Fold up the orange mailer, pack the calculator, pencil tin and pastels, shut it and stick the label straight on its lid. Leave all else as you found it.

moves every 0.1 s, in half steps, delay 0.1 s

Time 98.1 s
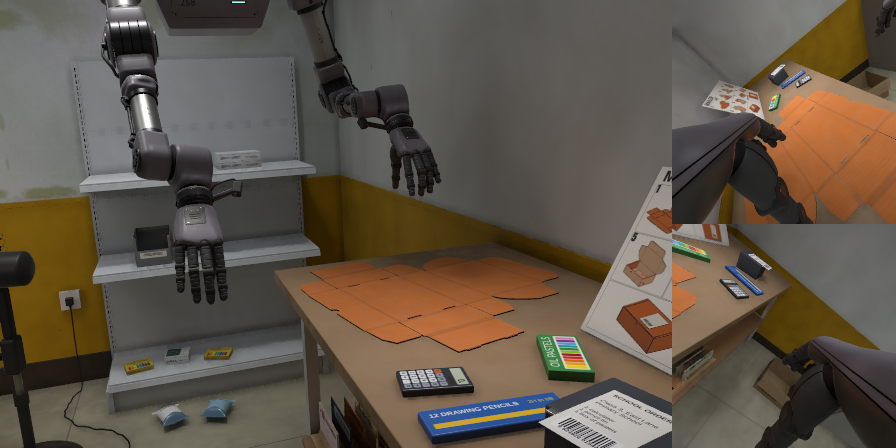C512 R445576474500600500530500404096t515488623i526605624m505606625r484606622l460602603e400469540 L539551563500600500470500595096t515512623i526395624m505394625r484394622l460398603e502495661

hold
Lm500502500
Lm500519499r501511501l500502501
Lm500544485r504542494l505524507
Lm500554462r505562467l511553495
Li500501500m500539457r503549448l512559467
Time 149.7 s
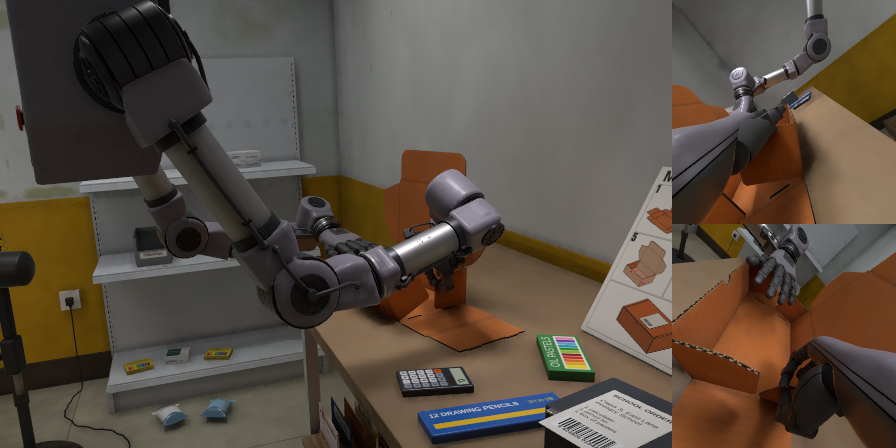C512 R547591495517598503484500599000t515540608i521553609m505545562r488543556l472540551e486563424 L505597533523588459458547578029t556396574i530357597m505346602r480355597l456378585e418566539

L526512511495500505500
L524514510494500510500
L523516508494500510500t500501500
L516518506495500512500
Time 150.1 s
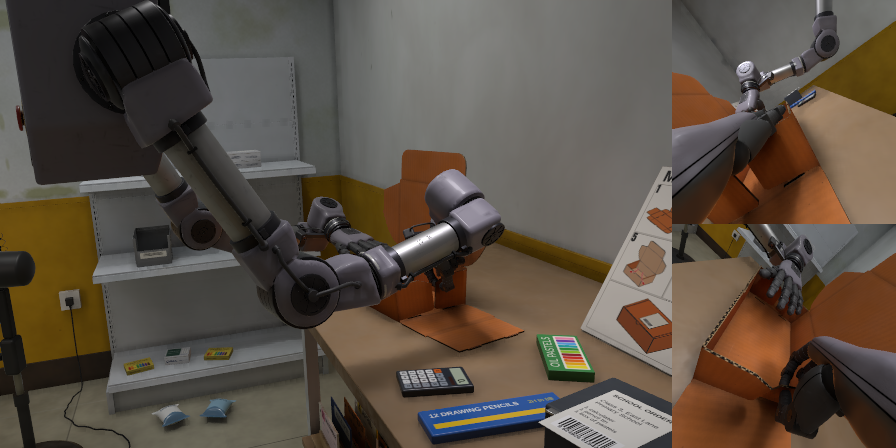C512 R547591495517598503484500599000t515540608i521553609m505545562r488543556l472540551e486563424 L510598535518588456456547576029t556396574i530357597m505346602r480355597l456378585e426562542

L504518501492500517500t499500500
L495516497492498517500t502501500
L495516497t503501501
L497516497497500505500t502501501
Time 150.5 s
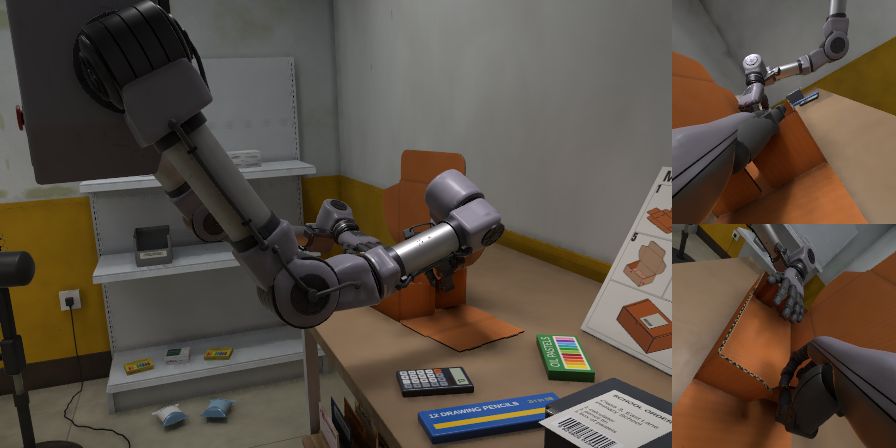C512 R547591495517598503484500599000t515540608i521553609m505545561r488543556l472540551e486563424 L511599535511587452451546574030t557397574i530357597m505346602r480355597l456378585e429560543

Lt498499501
Lt495498500
R501498498t502505498i499493496 Lt493497500
R501486498t499500500i500499500 L499516496l500500501
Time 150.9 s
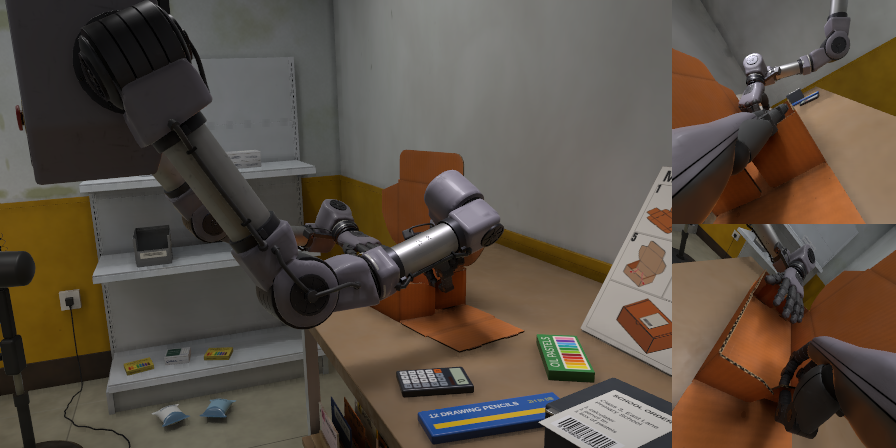C512 R547591495517598503484500599000t515540608i521553609m505545562r488543556l472540551e486563424 L511600536511587453452546574031t559397574i530357597m505346602r480355597l456378585e428560543

R494466493t500499500i500501500 L499518496t496499501
R482444486m500500499 L499520496
R475438472501504502500t501501499i500499499 Lt496499501
R479440456504510505500t500499500i500502500m500499503r500499503l500499502 Ll500501501
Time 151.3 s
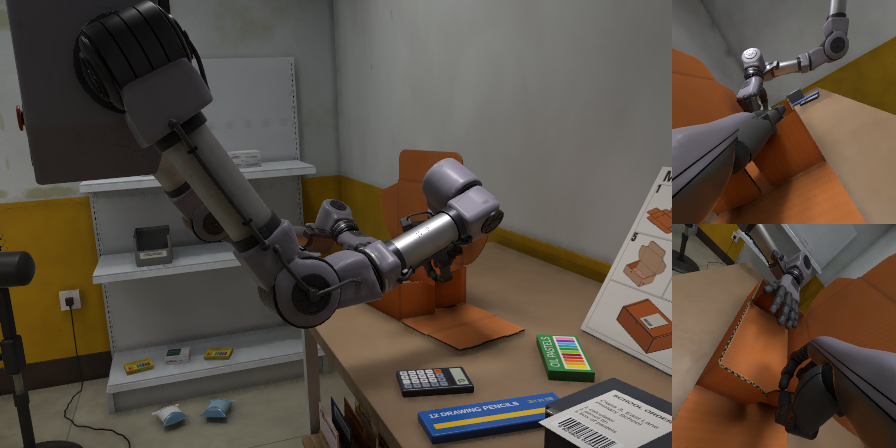C512 R545582493517598503484500599000t515539608i521554609m505545562r488543556l472540551e486563422 L512600536512587453452547574029t556396574i530357597m505346602r480355597l456378586e429560543

R498454442507516510500t500494500i500506500m500498507r500499505l500499504 Lt496499500
R523474433513524515500t500491500i501509500m500498508r500499505l500499505 Lt498499500
R539492431516528518500t500489500i501510500m500500506r500499505l500499505 Lt498500500l500500499
R542504434516530518500t500489501i501511501m500501505r500499505l500499504 Lt499500500l500499499
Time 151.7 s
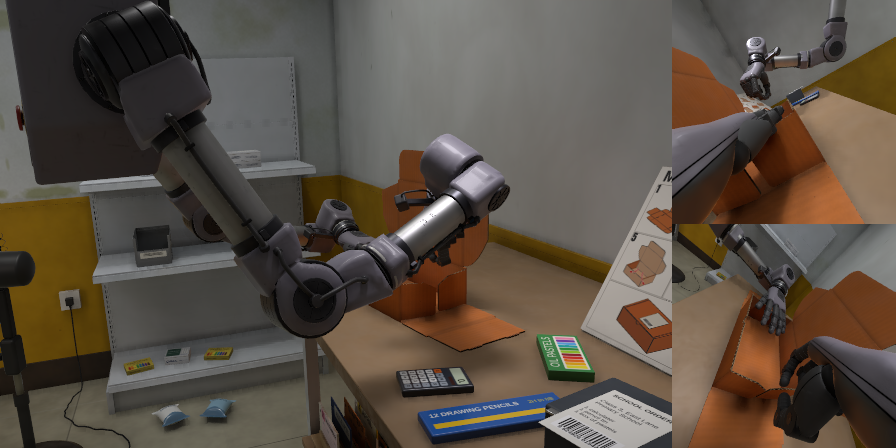C512 R546574481510599508498492600004t515532608i522561609m505542569r488541561l473539556e490561406 L512600536512587453452546574028t554395574i530357597m505346602r480355597l456379587e429560543

R544516434513526515500t501491499i501511500m500501504r500499504 Lt499500500
R548534435509516510500t500490501i501511500 Lt499500501l500499499
R547556439504508505500t500489503i501510503l500500501 Lt501501501
R546576450t500492503 Lt502501501
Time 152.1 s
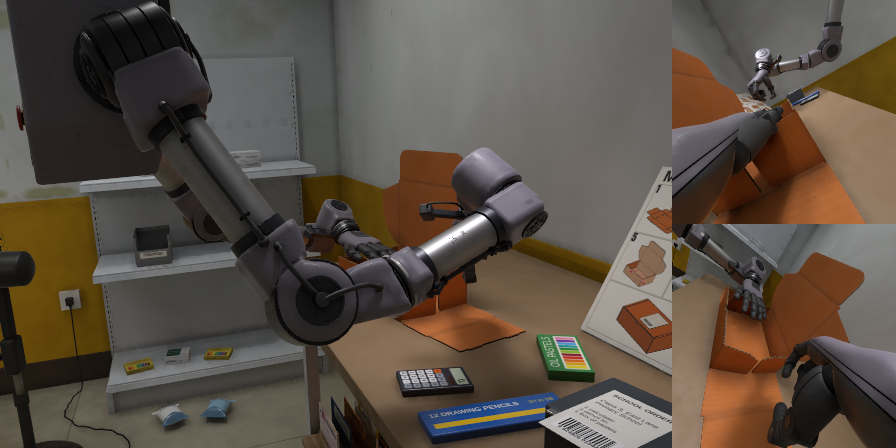C512 R554577470502599515514485598022t516521608i523573609m505543573r489540565l473538559e491558396 L512600536512587453451546574028t552395574i530357597m505346602r480355597l456378585e429560543

R532582466 Lt501500500
R515576481
R504564493499500498500 Lt501500500
R499546498
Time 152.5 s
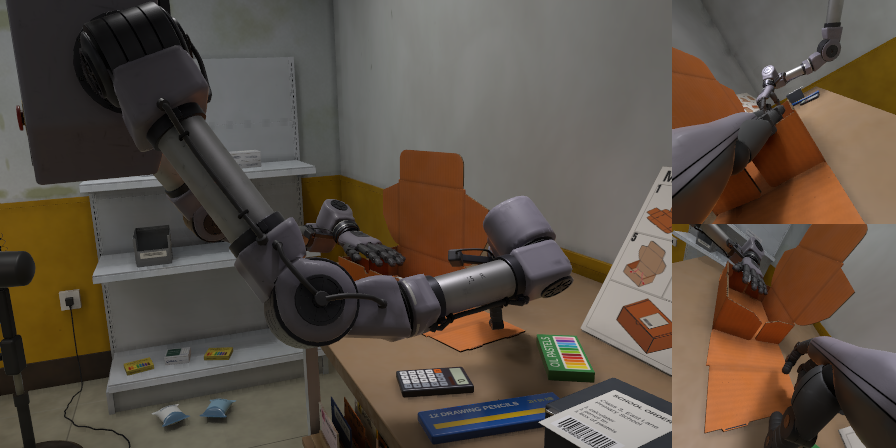C512 R561595462501599515515485598033t515513611i524580613m505544574r489540566l473538560e491559394 L512600536511587453451546574029t555396574i530357597m505346602r480355597l456378585e429560543

R498528501 Lt501501501
R493512506 Lt499500501l500501500
R491504513 Lt500501501
R490504515
